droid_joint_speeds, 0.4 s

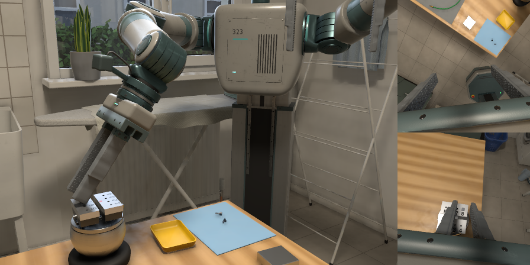R joints 94 1 -114 42 -106 73 -92, 899 -135 126, 44 -38 -81, -65 -76 0, 30. L joints 120 35 -102 83 -67 98 -132, 648 234 356, 0 0 -100, 0 -100 0, 128. Torso joints 688. Camera 1374 235 367, -92 -32 -24, -33 95 0

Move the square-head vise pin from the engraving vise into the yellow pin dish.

[0.01, 0.01, 0.00, 0.01, 0.00, 0.01, 0.00, 1.00, 0.00, 0.00, 0.00, 0.00, 0.00, 0.00, 0.00, 0.00, 0.000]
